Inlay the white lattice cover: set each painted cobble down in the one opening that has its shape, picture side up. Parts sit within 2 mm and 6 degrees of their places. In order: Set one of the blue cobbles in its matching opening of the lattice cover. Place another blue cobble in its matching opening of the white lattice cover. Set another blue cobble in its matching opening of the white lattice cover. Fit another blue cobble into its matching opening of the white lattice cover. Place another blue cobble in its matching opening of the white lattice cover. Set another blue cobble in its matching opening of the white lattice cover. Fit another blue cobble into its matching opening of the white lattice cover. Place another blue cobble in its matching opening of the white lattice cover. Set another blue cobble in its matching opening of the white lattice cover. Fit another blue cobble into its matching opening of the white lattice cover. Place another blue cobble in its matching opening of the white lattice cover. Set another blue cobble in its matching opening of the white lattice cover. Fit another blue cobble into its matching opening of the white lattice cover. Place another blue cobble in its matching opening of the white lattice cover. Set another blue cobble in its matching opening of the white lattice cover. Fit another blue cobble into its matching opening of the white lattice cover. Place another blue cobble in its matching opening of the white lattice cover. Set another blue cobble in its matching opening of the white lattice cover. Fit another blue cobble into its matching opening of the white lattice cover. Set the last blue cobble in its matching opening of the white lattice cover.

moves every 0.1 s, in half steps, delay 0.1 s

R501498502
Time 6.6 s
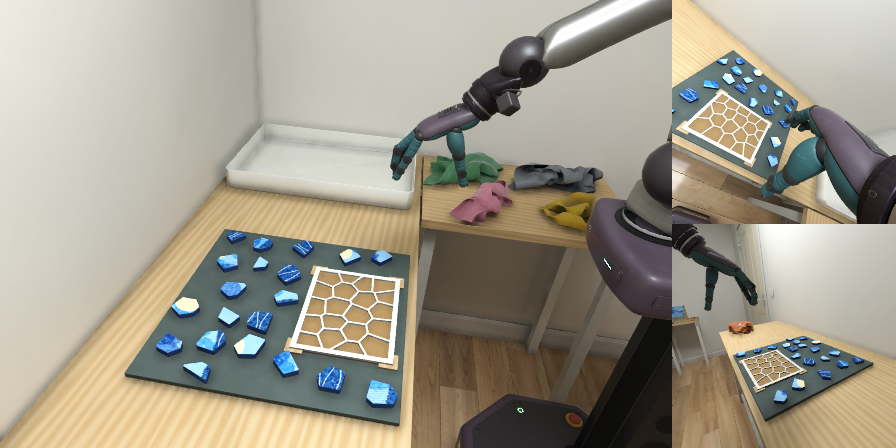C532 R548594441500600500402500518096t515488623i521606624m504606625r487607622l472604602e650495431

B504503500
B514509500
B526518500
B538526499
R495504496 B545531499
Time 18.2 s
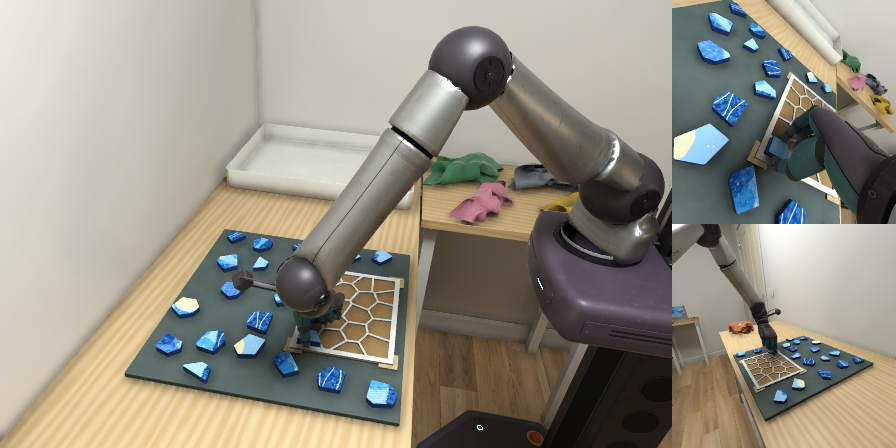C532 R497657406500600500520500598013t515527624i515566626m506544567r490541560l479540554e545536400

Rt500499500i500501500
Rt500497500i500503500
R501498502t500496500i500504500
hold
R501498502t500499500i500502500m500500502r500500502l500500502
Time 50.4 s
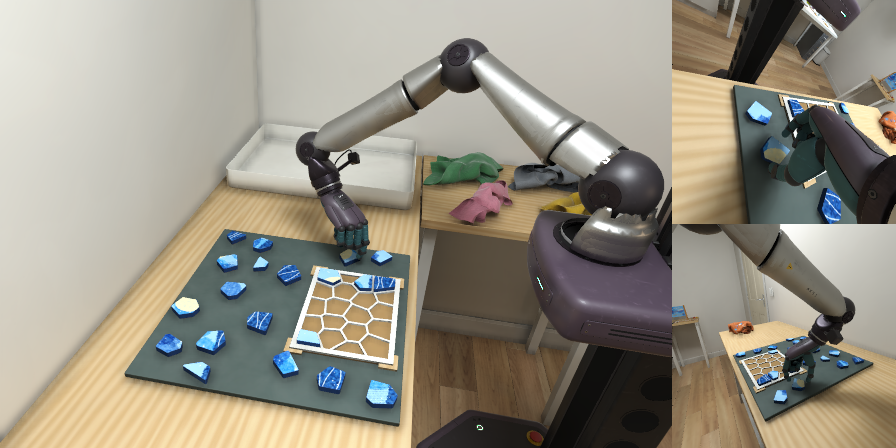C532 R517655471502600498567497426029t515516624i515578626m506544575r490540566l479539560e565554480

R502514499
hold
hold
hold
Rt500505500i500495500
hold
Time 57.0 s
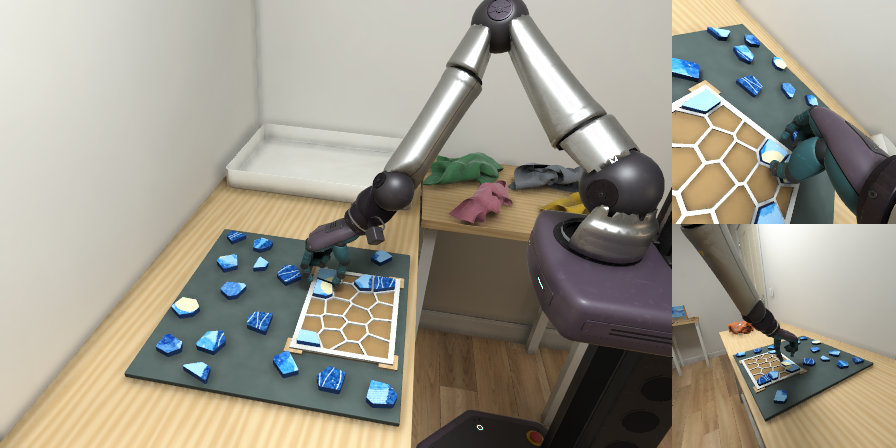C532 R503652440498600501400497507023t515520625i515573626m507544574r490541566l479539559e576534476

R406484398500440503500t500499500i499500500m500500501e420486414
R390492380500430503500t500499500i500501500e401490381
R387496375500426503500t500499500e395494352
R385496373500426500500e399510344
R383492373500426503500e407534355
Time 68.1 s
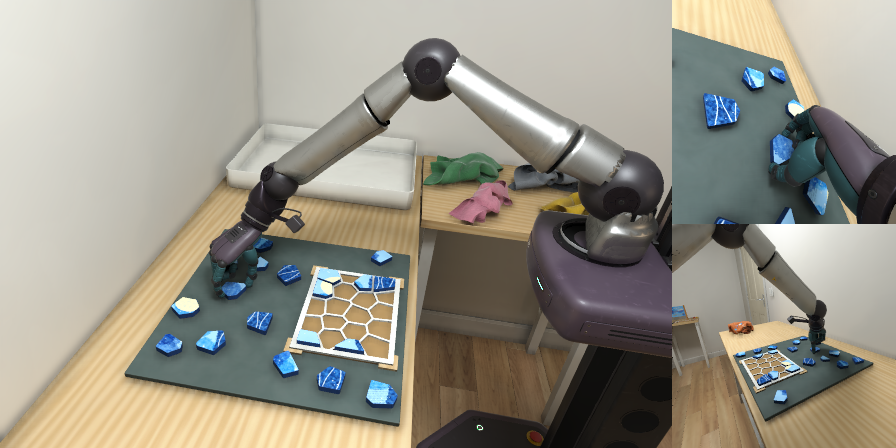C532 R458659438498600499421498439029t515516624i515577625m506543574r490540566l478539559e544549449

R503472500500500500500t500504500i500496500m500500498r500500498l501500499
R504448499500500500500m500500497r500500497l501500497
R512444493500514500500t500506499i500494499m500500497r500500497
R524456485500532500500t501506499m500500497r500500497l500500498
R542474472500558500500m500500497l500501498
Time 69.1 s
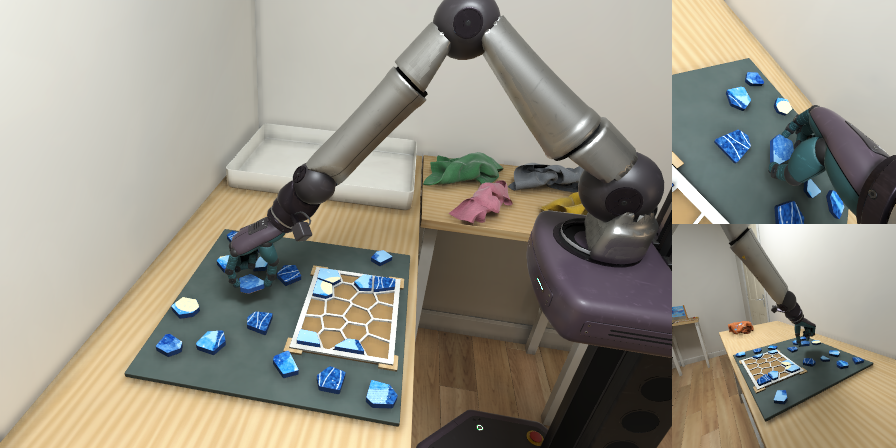C532 R469649430498600500400498495028t515517625i515575625m506544567r490541561l479540555e553529440

R575502458500600497500
R575500458500600497500
R574500456500600497500
R573500454500602497500
R573500454500602497500
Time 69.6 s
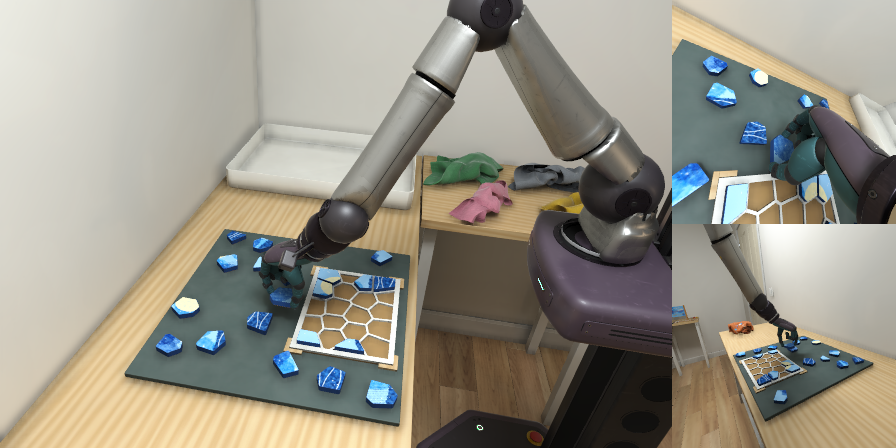C532 R484649421499600500419499559028t515517625i515575625m506544567r490541561l479540555e553523424

R572502453500600497500
R569502452499600498500
R567508453499598498500
R556522462499582498500
R543534471499562498500
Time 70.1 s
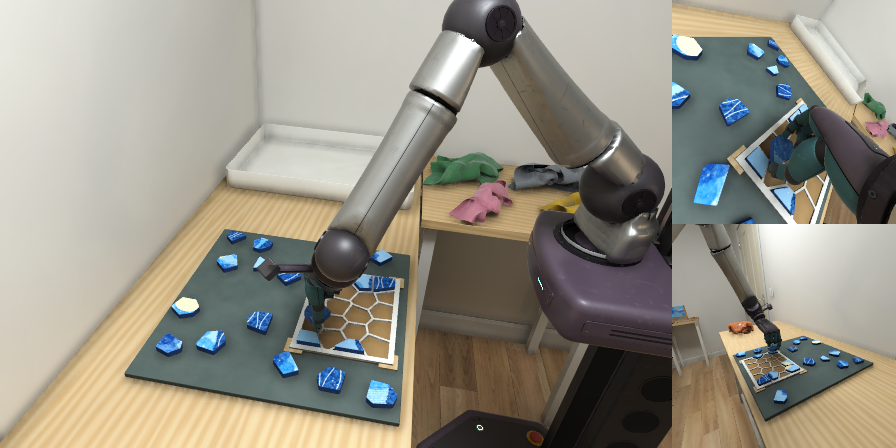C532 R501650411500600500489500599028t515517625i515575625m506544567r490541561l479540555e550527414

R524532482499536498500
Rt499506499r499501499
hold
hold
R501498502498500501500
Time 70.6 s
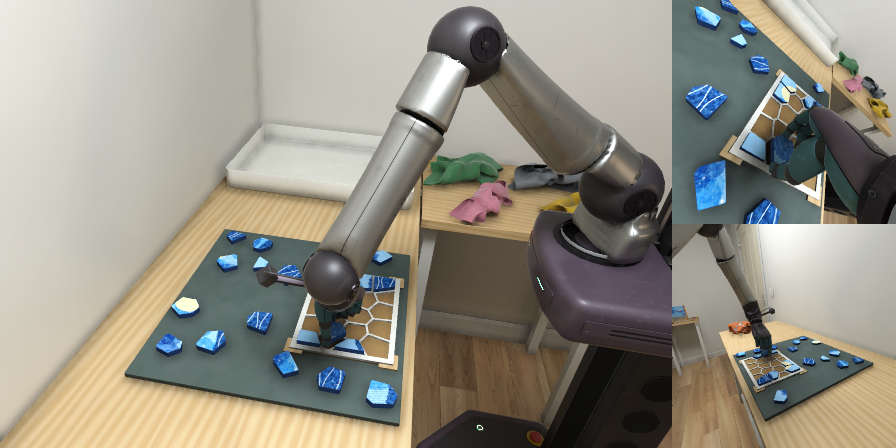C532 R506655407501600500517500599028t514517625i515575625m506544567r490541560l479540555e546532412

hold
hold
R501504502500498500500
R500510500500496500500
R498516501
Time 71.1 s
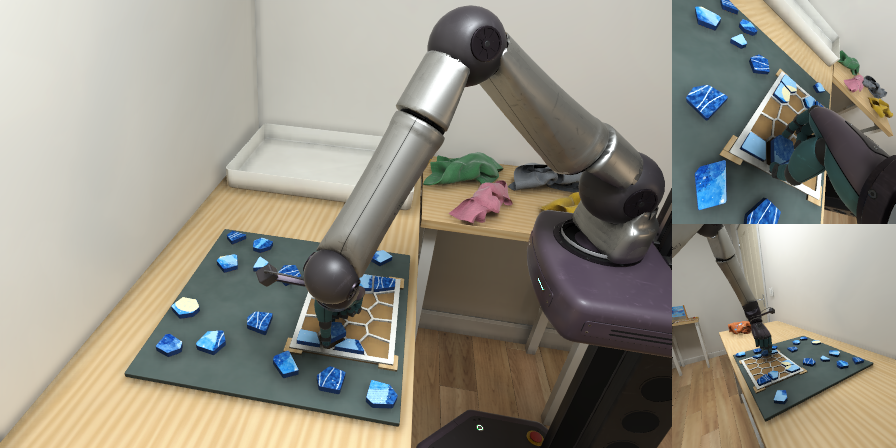C532 R506655407500600499517501599028t514517624i515575625m506544567r490542560l479540555e546532412

R501514502
R501510502
hold
hold
hold
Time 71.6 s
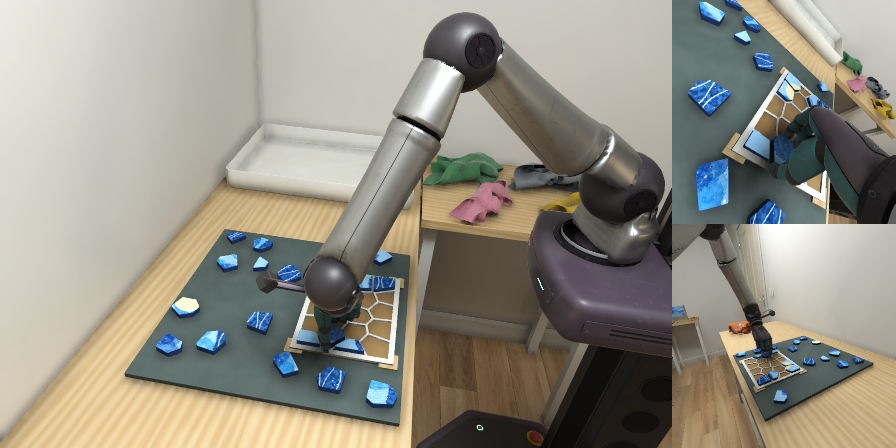C532 R506658407500600499515501599028t514517624i515575625m506544567r490542560l479540555e544534411

Rt501504500i501495500
Rt500501500i500498500
R501498502500498500500t500499500i500501500
Rt500497500i500503500
Rt500496500i500504500
R503496500
R503478500i500502500m500499503r500500502l500500502
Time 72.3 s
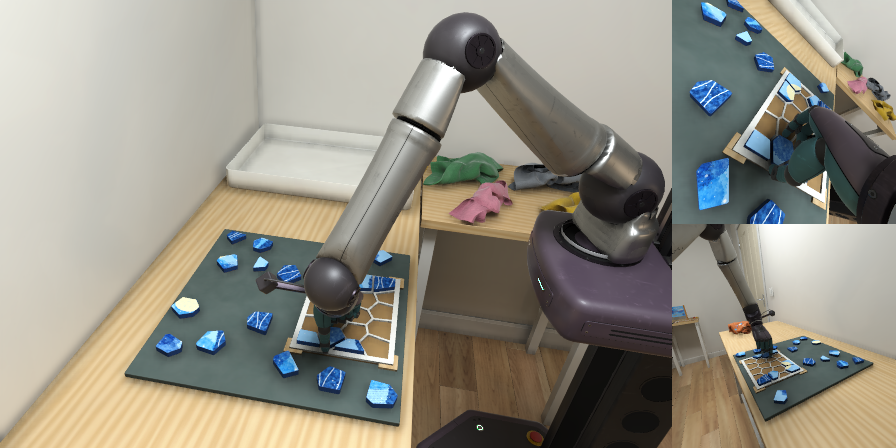C532 R506658407500600499515501599033t514514625i515579625m506544567r490542560l479540555e544534411

R498460501t501499500m500499505r500499504l500498503
R480456500500486500500t501500500m500500505r500499505
R453462500500468500500m500500504r500499503l501499503
R412476495501440502500r500500502e502500496
R378484492501418502500e493510498
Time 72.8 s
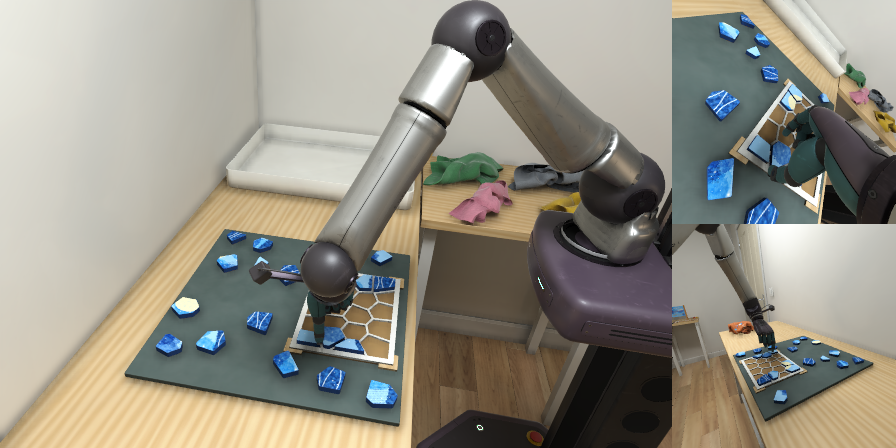C532 R501651406501600499503501600034t515513625i515580625m506543573r490540565l479539559e547531412

R359492489504404502500
R353496488504400502500
R350500488502398503500
R355506487502400503500
R377520491501416504500
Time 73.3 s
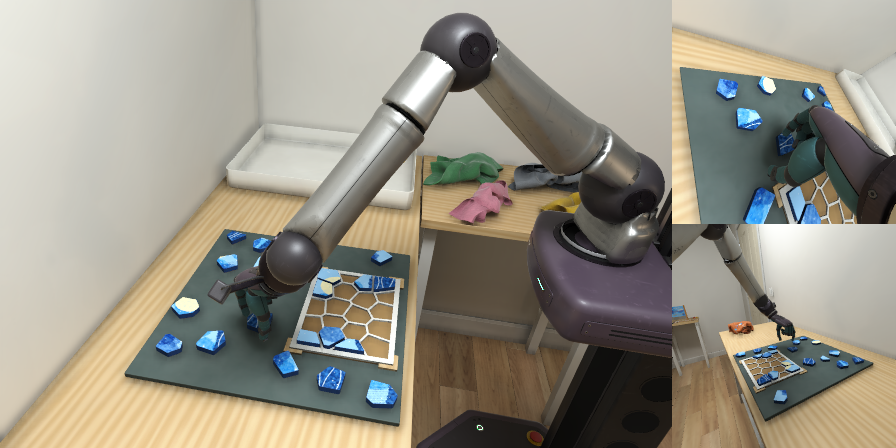C532 R470650404500600501437499578034t515513625i515580625m506543574r490540566l479539559e544535414

R409532494501436504500
R449528498500462503500
R479516498
R494504499500494503500
hold
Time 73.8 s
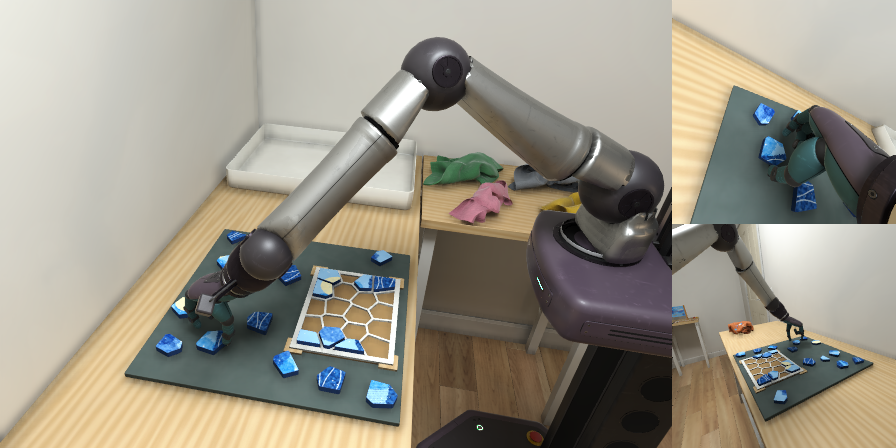C532 R454654402499600502414498551034t515513625i515580625m506543574r490540566l479539559e539543420

hold
R504510502
R504520502
R503526500
R501522502
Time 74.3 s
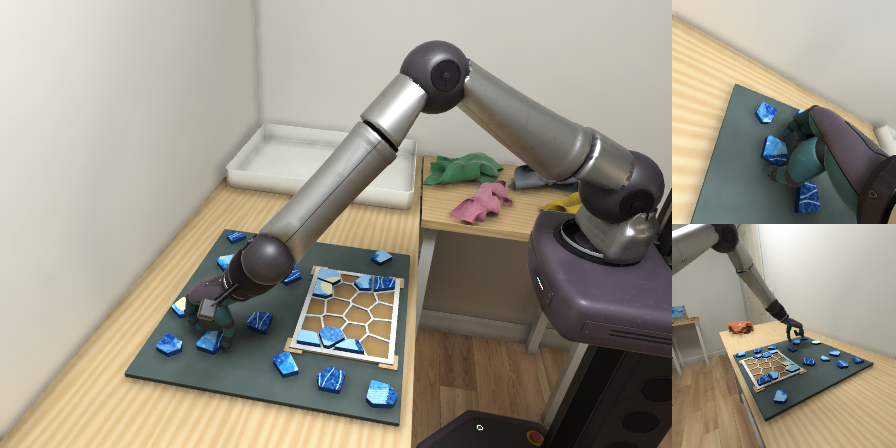C532 R454657402498600502413497550034t515513625i515580625m506543574r490540566l479539559e539545419

R501514502
hold
hold
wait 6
Rt500505500i500495500
hold
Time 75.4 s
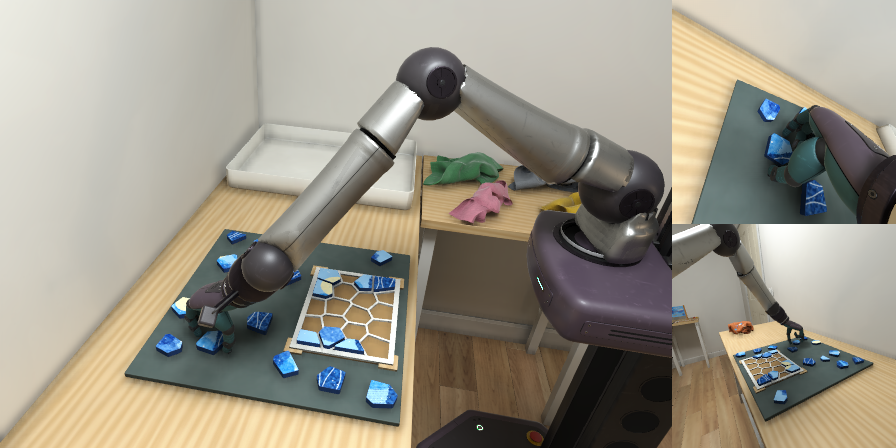C532 R454659402498600502413497550034t515513625i515580625m506543574r490540566l479539559e538547419

Rt500505500i500495500
Rt500505500i500494500
Rt500504500
Rt500505500i500494500
R503496500500502500500t500502499i500497499
R503492500t501505499i501494499m500500498r500500498l500501498
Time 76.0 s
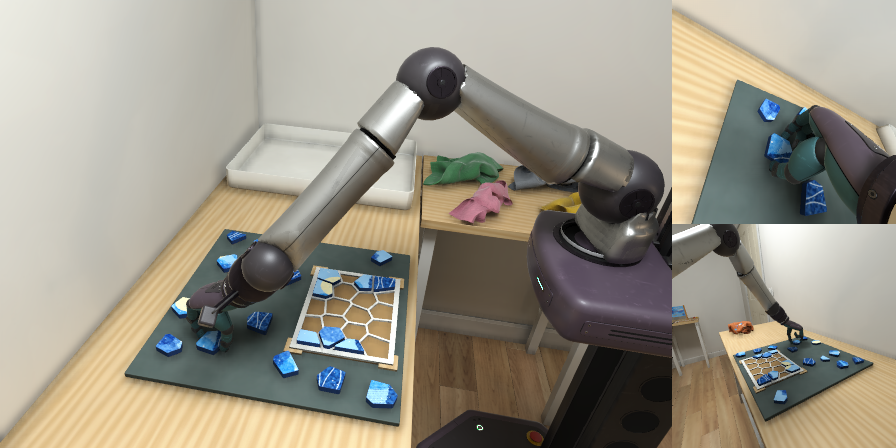C532 R454659402498600502413497550024t515520625i515573626m506543574r490540566l479539559e538547419

R503470500500500500500m500500497r500500497
R505448504t500506499m500500497r500500497l500500497
R524444512m500500497r500500497l500500498
R546456523i500494499m500500497l500501498
R583472539498504501500e541432509
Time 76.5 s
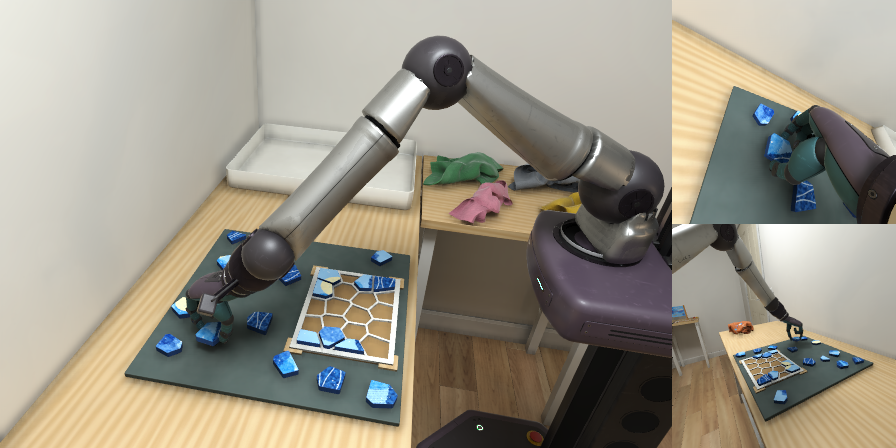C532 R455653403498600502414497550023t515520624i515572626m506543570r490540562l478539556e540542420

R612482552500506500500m500501498r500501498l501501499e550424508
R634490561499508498500e555424507
R639496565499508498500e553432511
R639498565499508498500e551442515
R639500565500508500500e550450521
